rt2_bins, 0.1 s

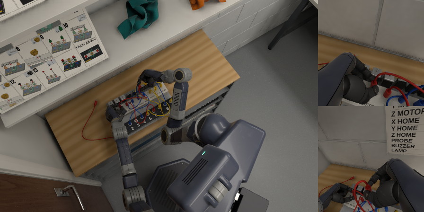R 464 -334 259, 32 64 -70, 89 -45 0, 1, tips 15 36 124, 16 59 125, 7 45 63, -10 43 56, -22 42 51. L 558 -234 79, 1 -69 -72, -100 -3 2, 2, tips 15 -34 124, 16 -57 125, 7 -45 63, -10 -43 56, -22 -42 51. Base. Camera 156 74 1444, 15 -29 -95, -88 -47 1

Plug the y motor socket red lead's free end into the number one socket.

0 128 128 128 128 128 128 255 128 128 128 128 128 128 128 128 128 128 128 128 128 128 128 128 128 126 128 128 128 255 128 128 128 128 128 128 128 128 128 128 128 128 128 128 128 128 128 128
